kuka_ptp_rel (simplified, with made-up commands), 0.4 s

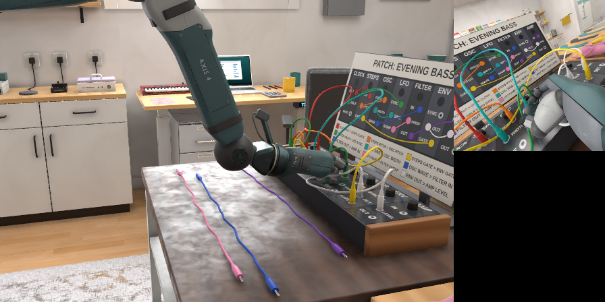R joints 23 71 88 -52 76, 738 -248 888, 89 26 -37, 28 -96 1, 0, tips 19 36 106, 19 56 108, 7 45 63. Torso joints 705. Camera -10 -821 1188, 61 75 -28, 78 -63 -1

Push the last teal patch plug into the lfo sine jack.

PTP_REL {A1 0.04, A2 1.77, A3 -1.52, A4 -0.20, A5 0.00}
SET_thumb({thumb_x 0.0, thumb_y 0.6, thumb_z -1.0})
SET_index({index_x 0.4, index_y -1.4, index_z -1.3})
